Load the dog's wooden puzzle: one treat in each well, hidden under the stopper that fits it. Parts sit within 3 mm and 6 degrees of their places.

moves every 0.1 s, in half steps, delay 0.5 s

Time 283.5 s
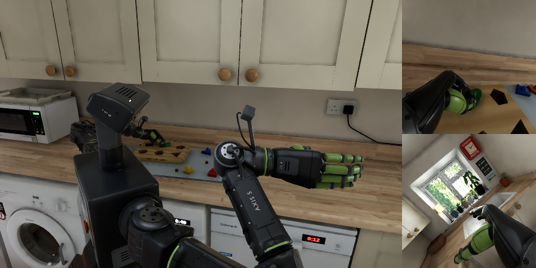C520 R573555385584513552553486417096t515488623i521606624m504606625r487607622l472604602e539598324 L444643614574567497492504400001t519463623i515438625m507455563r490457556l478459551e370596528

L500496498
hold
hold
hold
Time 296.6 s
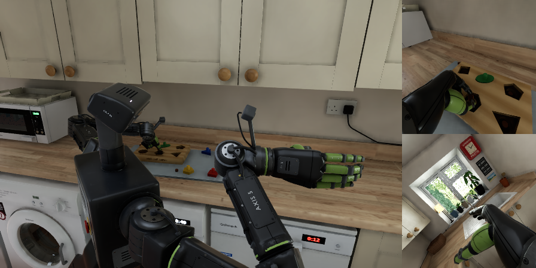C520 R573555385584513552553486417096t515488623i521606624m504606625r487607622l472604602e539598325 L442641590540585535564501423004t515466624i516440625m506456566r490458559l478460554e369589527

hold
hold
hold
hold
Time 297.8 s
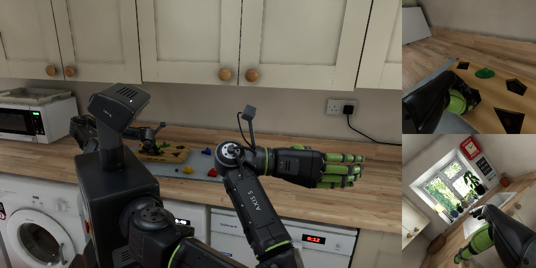C520 R573555385584513552553486417096t515488623i521606624m504606625r487607622l472604602e539598325 L442647590540585535564501423004t516467624i516440625m506456568r490458560l479460555e370590528

hold
Lt499498499i500502499
Lt499500500i500501500
Lt500502500i500498500
Lt501504500i500496500
hold
Lt500502500m500500501r500500501l500500501
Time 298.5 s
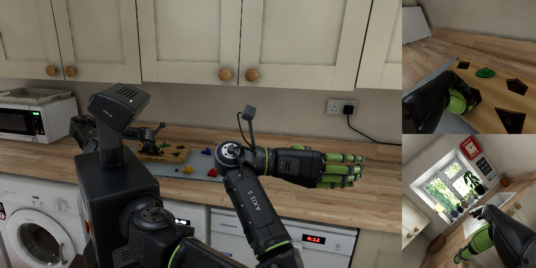C520 R573555385584513552553486417096t515488623i521606624m504606625r487607622l472604602e539598325 L442648590540585535564501423004t516467624i516440625m506456568r490458560l479460555e370589528

Lm500500502r500500502l500500502
Lt499501500
Lm500500502r500501501l500501501
Lt499502500i499500500r500501501
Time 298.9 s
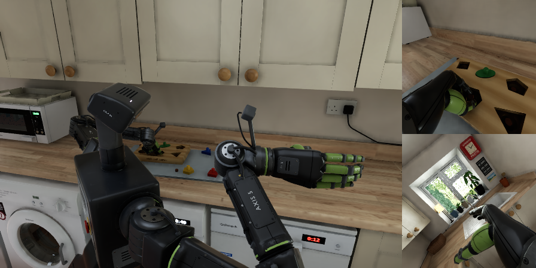C520 R573555385584513552553486417096t515488623i521606624m504606625r487607622l472604602e539598325 L442648590540585535564501423007t516469624i516438625m506456568r490458560l479460555e370589528

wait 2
L501480494t500502501
L504462489500502500500
L509464480500514500500m500500501r500500501l501500501
L514478471500526500500t500499500m500500502r500500502l501500502
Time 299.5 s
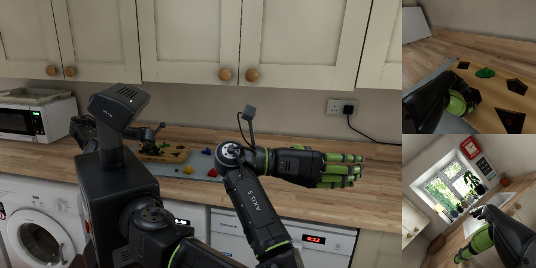C520 R573555385584513552553486417096t515488623i521606624m504606625r487607622l472604602e539598325 L442648590540585535564501423009t516470624i515436625m506456570r490459562l478460557e370589528

L517484465502534498500
L519490458500536498500m500500502r500500502l500500502
L521492456500536500500m500500502
L521494458500536500500r500501501
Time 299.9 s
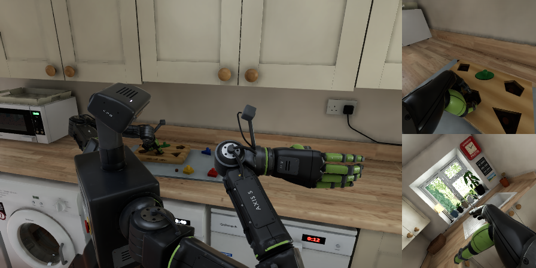C520 R573555385585513552553486417096t515488623i521606624m504606625r487607622l472604602e539598325 L443643588541585534562501422011t515472625i515436625m506456571r490459563l478461557e369589527

L521496458500538500500
L521498458500538500500
L521502458500536500500
L523504458500536498500
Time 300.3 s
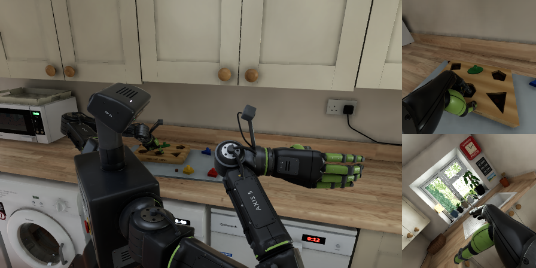C520 R573555385585513552553486417096t515488623i521606624m504606625r487607622l472604602e539598325 L447640580549584523542501409010t515471625i515436625m506456573r490459565l479461559e365584522

L523506458500536498500e492496489
L521510458500536500500
L522512460500536500500
L520514462500534500500
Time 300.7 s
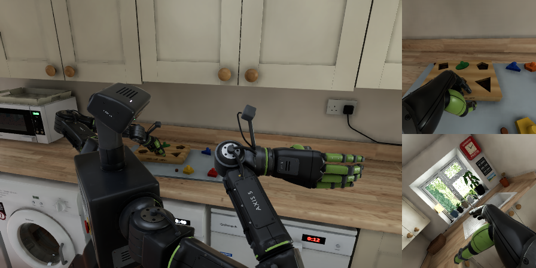C520 R573555385584513552553486417096t515488623i521606624m504606625r487607622l472604602e539598325 L452640571553584509515501401010t515471625i515436625m507456574r490460566l479461560e361581518

L519512468498528500500
L514508475498522500500
L508504487500514500500
hold
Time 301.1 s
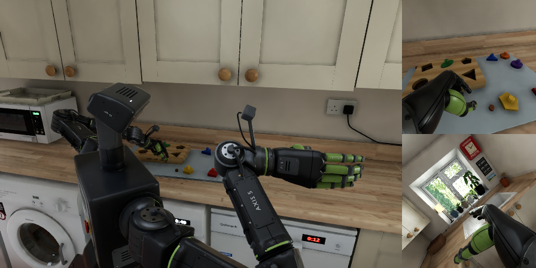C520 R573555385584513552553486417096t515488623i521606624m504606625r487607622l472604602e539598325 L457642561554584495488501401010t515471625i515436625m507456574r490460566l479461560e360579516

hold
hold
hold
hold
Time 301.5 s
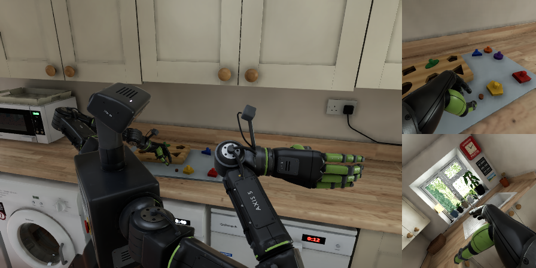C520 R573555385584513552553486417096t515488623i521606624m504606625r487607622l472604602e539598325 L460645554551584484469500405010t515471625i515436625m507456574r490460566l479461560e361577516

hold
L518510501t500504500i500496500
L533524501
L536532500
L533530501i500498500
L526526498500498500500
L517522495
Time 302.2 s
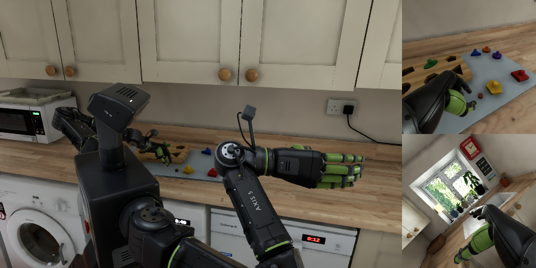C520 R573555385584513552553486417096t515488623i521606624m504606625r487607622l472604602e539598324 L460645554551584484469501405010t515471625i515435625m507456574r490460566l479461560e361577516

L510512496
hold
hold
hold
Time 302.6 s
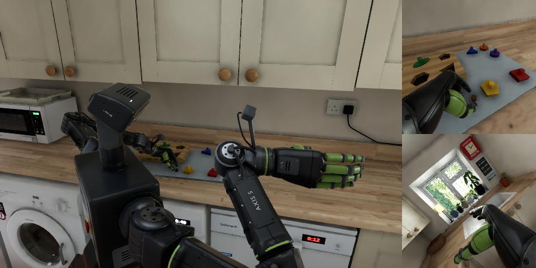C520 R573555385584513552553486417096t515488623i521606624m504606625r487607622l472604602e539598324 L468652555551584483469500405016t515475625i515432625m506456574r490460566l479461560e365584523

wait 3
L498500498t500494500i500504500
L495502497
Lt500494500i500505500
Lt499494500i500505500
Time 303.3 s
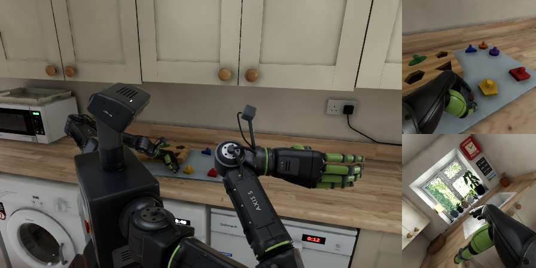C520 R573555385584513552553486417096t515488623i521606624m504606625r487607622l472604602e539598324 L469654554551584484469500405016t515475625i515431625m506456574r490460566l479461560e368587525

Lt499495499i500505500
Lt499494499i500505500
Lt499494500i501505500
L500496500t500496499i501504499
L496480503t500492497i501508497m500500498r500499498l500500498
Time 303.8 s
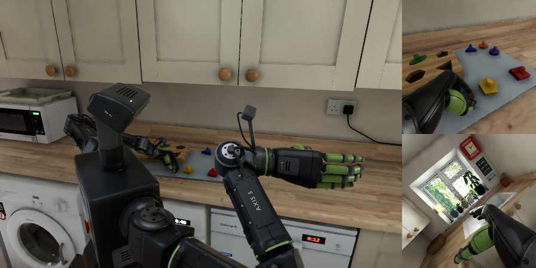C520 R573555385584513552553486417096t515488623i521606624m504606625r487607622l472604602e539598325 L469654554551584484469500405008t516470625i515436625m507456574r490460566l479461560e367587525

L491462506500494500500t501489495i502512495m500500497r500500497
L476454516500482500500t500492497i501507497m500500497r500500497l501500497
L464456526500470500500t500495499i501504499m500500497r500500497
L455458532500462500500i500503499m500500497r500500497l501499498
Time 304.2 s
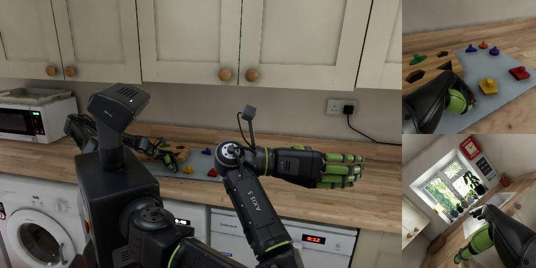C520 R573555385584513552553486417096t515488623i521606624m504606625r487607622l472604602e539598325 L469654554551584484469500405003t516466625i516439626m506456574r490460566l479461560e367587525

L453462534500460500500m500500497l500500498
L449468537500460500500m500500497r500499498l500499498
L449474537500462500500t501494498i501506498
L450480539500460500500t501496499i501505499
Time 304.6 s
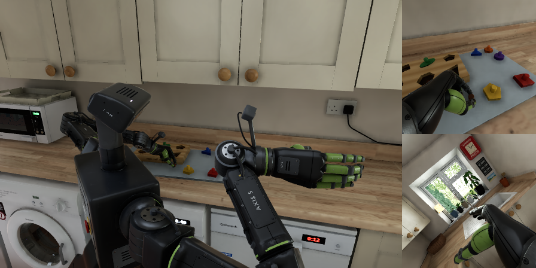C520 R573555385585513552553486417096t515488623i521606624m504606625r487607622l472604602e539598325 L465647557552584489478500402003t516466624i516440625m507456571r490460563l479461557e365584522

L448486541500460502500
L446494541500460502500
L444498542500460500500
L444502544500460500500
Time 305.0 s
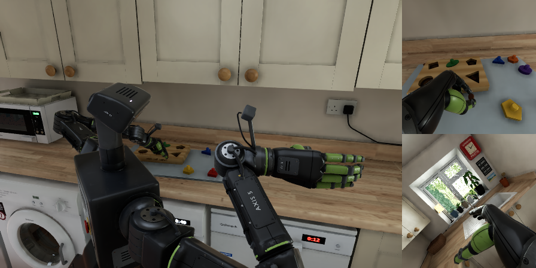C520 R573555385584513552553486417096t515488623i521606624m504606625r487607622l472604602e539598325 L455639565554584504508500400003t516466624i515439625m507456567r490459560l479460554e361581517

L446504543500460502500
L446506541500460502500
L446506541500460500500
L448508541500460500500
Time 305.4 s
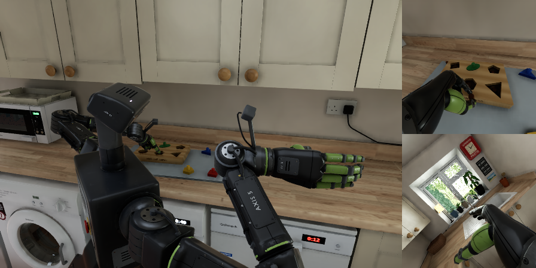C520 R573555385584513552553486417096t515488623i521606624m504606625r487607622l472604602e539598324 L443637574550584520537500407003t516466625i516439625m507456567r490459560l479459554e359580515

L450510541500462500500
L457508535500468502500t500494498
L468506526500476502500t500495499
L482500513500486500500
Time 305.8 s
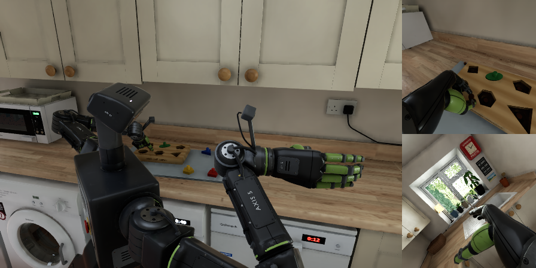C520 R573555385584513552553486417096t515488623i521606624m504606625r487607622l472604602e539598324 L430638584542584534562501422003t516466625i516439625m507456567r490459560l479459554e360580516

L494498503
hold
hold
hold
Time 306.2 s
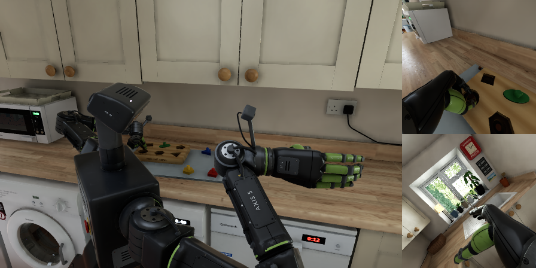C520 R573555385584513552553486417096t515488623i521606624m504606625r487607622l472604602e539598324 L420640593532584543580501440003t516466624i516439625m507456567r490459560l479459554e362582519

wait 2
L504514499t500496499i500504499
L506528499m500500501
L504530499r499500501
L502524498l500500501
L502512498
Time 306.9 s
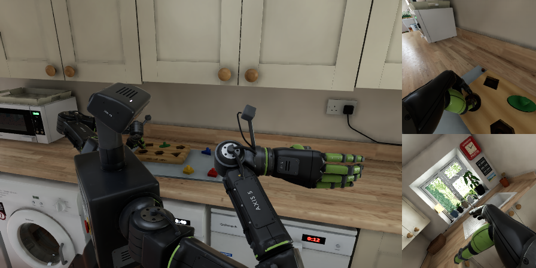C520 R573555385584513552553486417096t515488623i521606624m504606625r487607622l472604602e539598324 L418640594530584544582500443003t516466625i516439625m507456567r490459560l479459554e363582520

hold
hold
hold
hold
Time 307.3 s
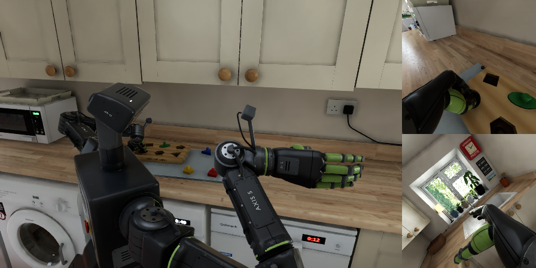C520 R573555385584513552553486417096t515488623i521606624m504606625r487607622l472604602e539598324 L419645594530584544582500443003t516466625i515439625m507456567r490459560l479459554e364583521

hold
hold
L498500500
hold
L498500498
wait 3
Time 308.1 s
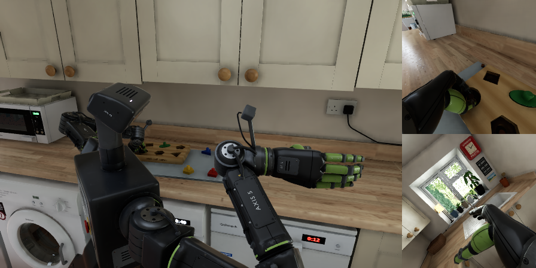C520 R573555385584513552553486417096t515488623i521606624m504606625r487607622l472604602e539598325 L419647594530584544582500443003t516466625i515439625m507456568r490459561l478459555e364584522

hold
Lt500498499i500502499
Lt500499500i500501500
Lt500502500i500498500
Lt500504500i500496500
Lt500504500
Lt500504500m500500501r500500501l500500501
Lt500502500m500501503r500500502l500500502
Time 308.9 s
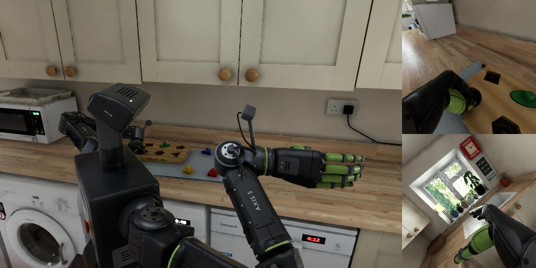C520 R573555385584513552553486417096t515488623i521606624m504606625r487607622l472604602e539598325 L418647594530584544582500443004t516466625i515439625m507456568r490459561l478459555e364583521

Lm500500502
Lt499502500i499500500m500500502r500500502
Ll501501501
Lt499503500
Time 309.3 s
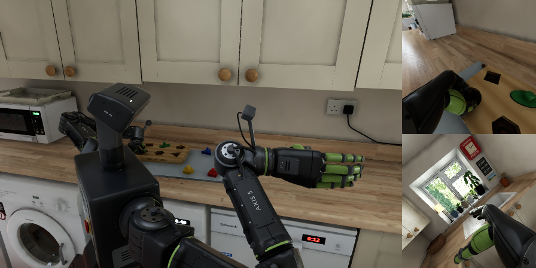C520 R573555385584513552553486417096t515488623i521606624m504606625r487607622l472604602e539598325 L418647594530584544582500443009t516470625i516435625m507456568r490459561l478459555e364583521

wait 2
L500480502
L496462511500502500500t499503501
L478462538500510500500t500501500m500500501r500500501e485496484
L462474565500520500500t500499500m499500502l500500501
L453486583500526500500t500498500r500500502
L450496589502526500500m500500502
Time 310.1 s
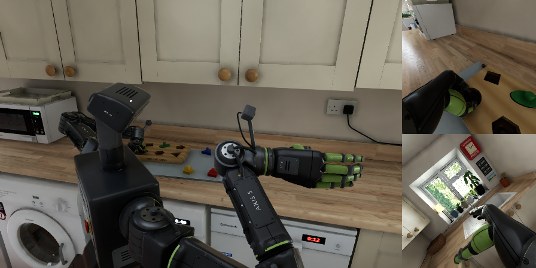C520 R573555385584513552553486417096t515488623i521606624m504606625r487607622l472604602e539598325 L418647594530584544582500443009t516470624i515436625m507456571r490459563l479460558e364583521

L450508589502526500500m500500502l500501501
L453516585500526500500
L463520569500522502500
L472516551502516502500l501500500
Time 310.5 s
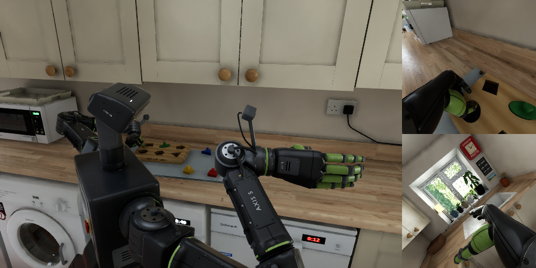C520 R573555385584513552553486417096t515488623i521606624m504606625r487607622l472604602e539598324 L414641601533585542578500437012t515473624i515435625m507457571r490459564l479460558e362582519

L484508529
L495502509502502500500
hold
hold
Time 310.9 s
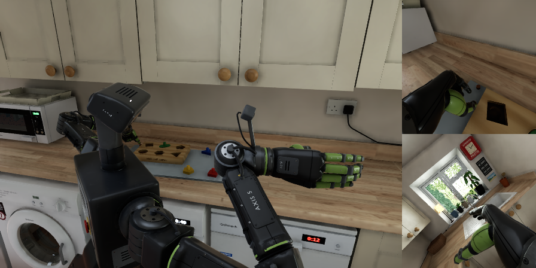C520 R573555385584513552553486417096t515488623i521606624m504606625r487607622l472604602e539598324 L404642620541585534564500423010t515471625i515435625m506457574r490459566l478461559e363584521

hold
hold
hold
hold
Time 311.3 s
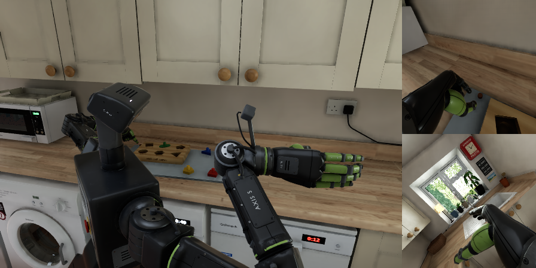C520 R573555385584513552553485417096t515488623i521606624m504606625r487607622l472604602e539598324 L400645627543584532558500419010t515471625i515435625m506457574r490459566l479461559e366586524

hold
hold
L502496498
hold
L502496498
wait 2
L510508511t500504500i500496500
L518518523
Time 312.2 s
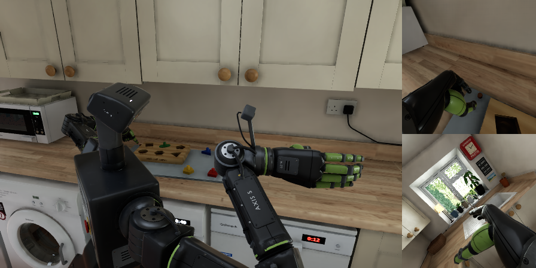C520 R573555385584513552553486417096t515488623i521606624m504606625r487607622l472604602e539598324 L400645627543584532558501419010t515471625i515435625m506457574r490459566l479461559e366586524

L523526527
L518528523
L515526516
L512520510
L509510503
hold
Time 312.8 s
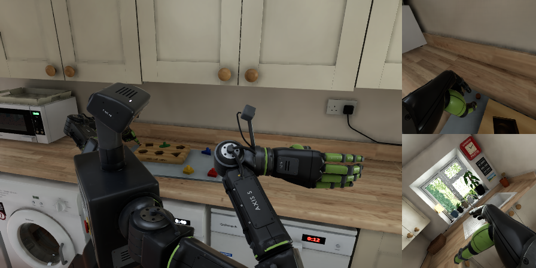C520 R573555385584513552553486417096t515488623i521606624m504606625r487607622l472604602e539598324 L402647630543584532558501419014t515474625i515433625m506457574r490459566l479461559e368588526

hold
hold
hold
hold
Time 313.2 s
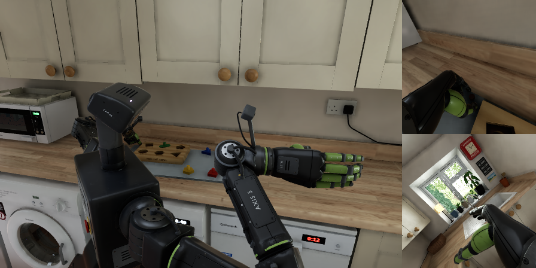C520 R573555385584513552553486417096t515488623i521606624m504606625r487607622l472604602e539598324 L405653634543584532558500419016t515475625i515431625m506457574r490459566l479461559e372592530

hold
L500498500t500493500i500505500
L500500500
Lt500493500i500505500
Lt499494500i500505500
Lt499494499i500505500
Lt499494499i500505500
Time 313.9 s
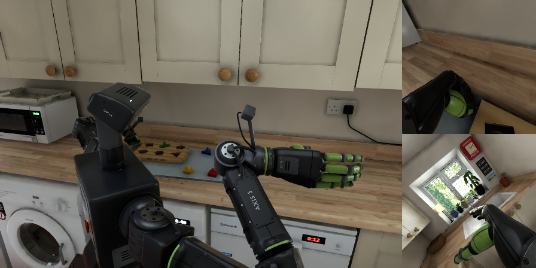C520 R573555385585513552553486417096t515488623i521606624m504606625r487607622l472604602e539598324 L405653634543584532558501419016t515475625i515431625m506457574r490459566l479461559e373593530

Lt499498499i500502499
L500496500t500494498i501506498m500500499
L502480500t500490497i501510497m500500497r500500497l500500498
L502456500500498500500t501489497i502510497l501500497
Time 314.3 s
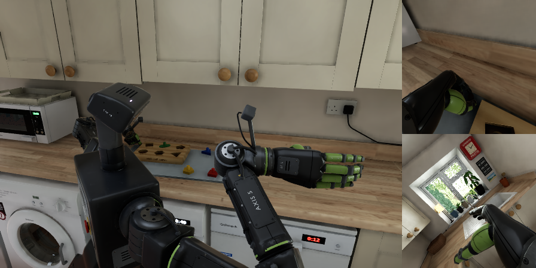C520 R573555385584513552553486417096t515488623i521606624m504606625r487607622l472604602e539598324 L405654634543584532558501419006t516468625i515437626m506457574r490459566l479461559e373593530

L503430495500486500500t501493498i501506498m500500497r500500497
L510416486500474500500t501494499i501505499m500500497r500500497l501500497
L527428469500468500500i501505498m500500497
L547452454500466500500t501493498i501507498m500500497r500500497
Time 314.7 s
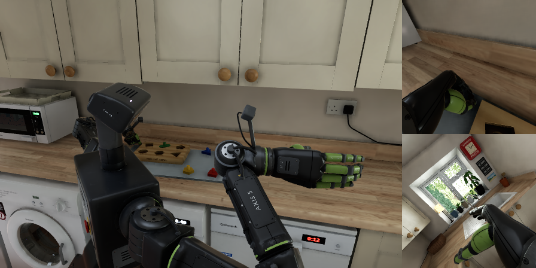C520 R573555385584513552553486417096t515488623i521606624m504606625r487607622l472604602e539598324 L405654634543584532558501419003t516466625i515439625m506456574r490459566l479461559e373593530

L563480441500466502500t501492497i501508497m500500497l500499498
L569502436500466502500t501490497i501509497m500500497r500499497
L558520446500470500500t501490497i501510497m500500497l500499498
L542528461500478500500t501488497i501511497m500500497r500499498l500499498
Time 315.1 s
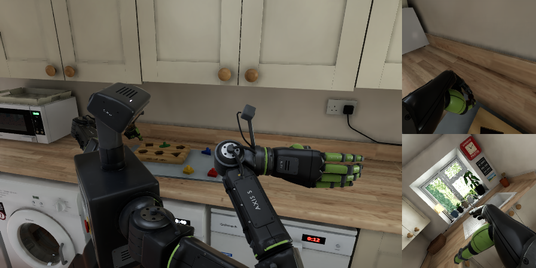C520 R573555385585513552553486417096t515488623i521606624m504606625r487607622l472604602e539598324 L406641633540584536566501425003t516466624i516439626m506456570r490459562l479461556e371591529

L523520478m500499498r500499498
L507506491t501490497i502510497m500499498l500499499
Lt501494498i501506498m500499499r500499499
Lt501496498m500500501r500499501l500500501
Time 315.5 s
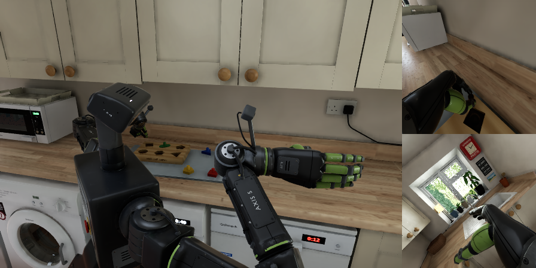C520 R573555385585513552553486417096t515488623i521606624m504606625r487607622l472604602e539598324 L417635622529584545583501444003t516466624i516440625m506456566r490459559l479460553e373592531

Li501505498m500501502r500500502
Lm500501503l501501502
Li500505499
L500498498500498500500
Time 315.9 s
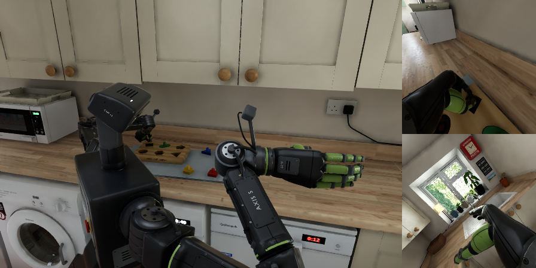C520 R573555385584513552553486417096t515488623i521606624m504606625r487607622l472604602e539598325 L423640618525584548588501453003t516465625i515439626m507455563r490458557l478459551e376594533

hold
hold
L502510500
L502522500t501496500i501505499m500500501r500500501l500500501
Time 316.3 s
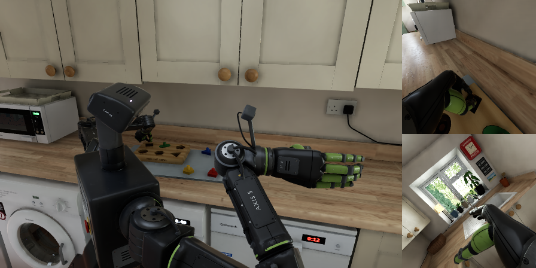C520 R573555385584513552553486417096t515488623i521606624m504606625r487607622l472604602e539598324 L423640617525584548588501452003t516466624i516439625m507456565r490458558l478459553e376594533

L502526498m500500502
L502522498t500496499
L502518498t500495499r500501501
L500514498
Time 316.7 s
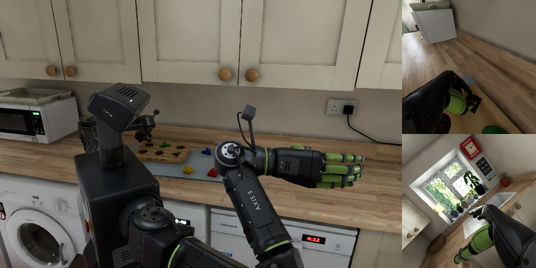C520 R573555385584513552553486417096t515488623i521606624m504606625r487607622l472604602e539598324 L423640617524584548588501453003t516466624i515439626m507456566r490458559l479460553e377594533

L500508498
hold
hold
hold
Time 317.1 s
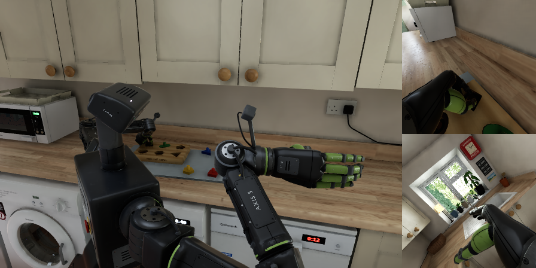C520 R573555385584513552553486417096t515488623i521606624m504606625r487607622l472604602e539598324 L423645618524584548588501453003t516466625i516439626m507456568r490458560l479460554e377595533

hold
hold
hold
hold
L500498498
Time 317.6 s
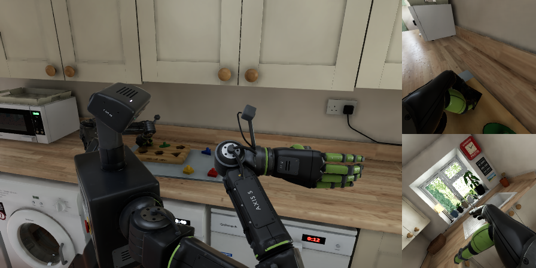C520 R573555385584513552553486417096t515488623i521606624m504606625r487607622l472604602e539598324 L423647618524584548588501453003t516466625i516439626m507456568r490459560l479460554e378596534

hold
L498500498
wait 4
L498500498
hold
L498498498
Li501506498
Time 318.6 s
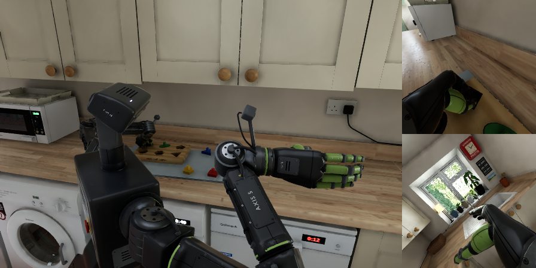C520 R573555385584513552553486417096t515488623i521606624m504606625r487607622l472604602e539598324 L423647618524584548588501453003t517466625i516439626m507456568r490459560l479460554e377595534

Lt499494498m500500499r499499499
Lt498495498i500504498
hold
Lt499495499m500500501r500500501
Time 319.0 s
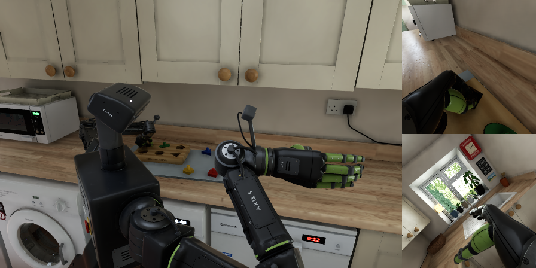C520 R573555385584513552553486417096t515488623i521606624m504606625r487607622l472604602e539598324 L423647617525584548588501453003t517466625i516439626m507456568r490459560l479460554e377595533

L500498498
hold
L502498498
L502498500
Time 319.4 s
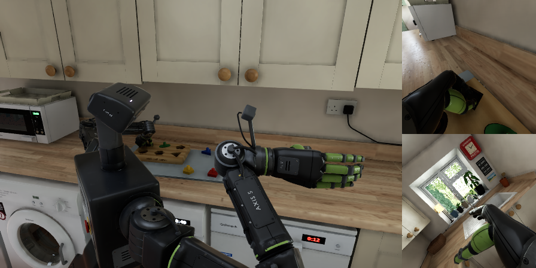C520 R573555385584513552553486417096t515488623i521606624m504606625r487607622l472604602e539598324 L422647617524584548588501453003t516466624i516439625m507456567r490458560l479460554e377595533

hold
hold
hold
L502498498
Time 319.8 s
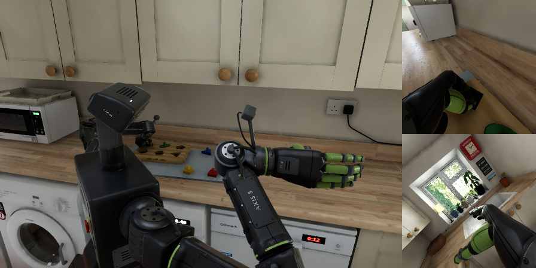C520 R573555385584513552553486417096t515488623i521606624m504606625r487607622l472604602e539598324 L422647617524584548588501453003t516466625i515439625m507456568r490458561l479460554e377595533

hold
hold
L504496497
L506494497
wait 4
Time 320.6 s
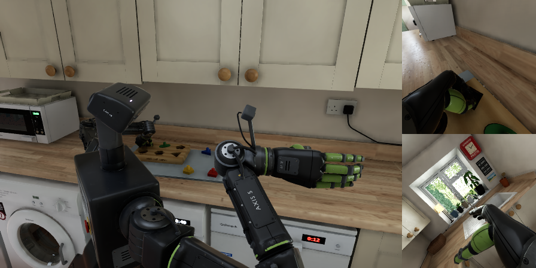C520 R573555385584513552553486417096t515488623i521606624m504606625r487607622l472604602e539598324 L423647618524584548588501453003t516465625i515439625m507456568r490458561l479460554e377595533

hold
Lt500498499i500503499
Lt500499500i500501500
Lt500502500i500498500
Lt500504500i500496500
hold
Lt500504500m500500501r500500501l500500501
Lt500504500i499501500
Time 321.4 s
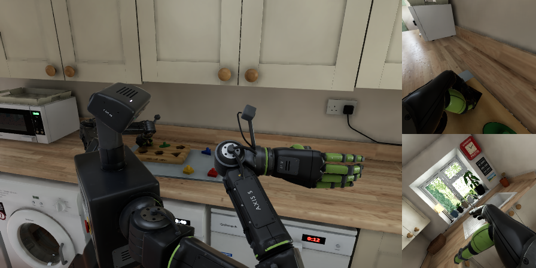C520 R573555385584513552553486417096t515488623i521606624m504606625r487607622l472604602e539598324 L423647617524584548588501453004t516466625i515439625m507456568r490458561l479460554e378595534

L502498498t500504500
Lt501504500i500501500
Lt500504501
Lt501505501
